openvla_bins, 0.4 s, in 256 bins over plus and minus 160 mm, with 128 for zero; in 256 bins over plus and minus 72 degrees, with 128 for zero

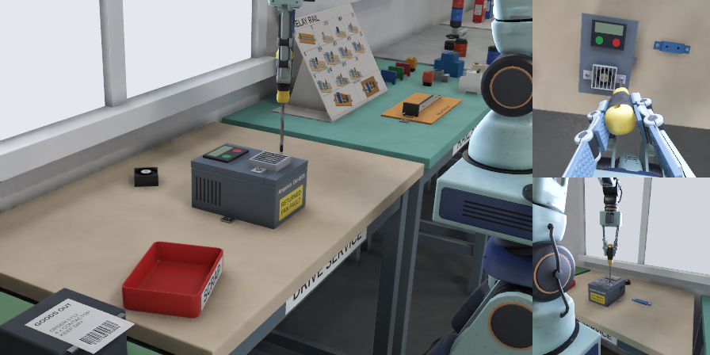R 36 -204 1383, -2 93 37, 13 -36 92, 31. Base. Camera 593, 3 -93 -36

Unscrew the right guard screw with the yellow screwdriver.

126 129 127 126 213 161 41 128 128 128
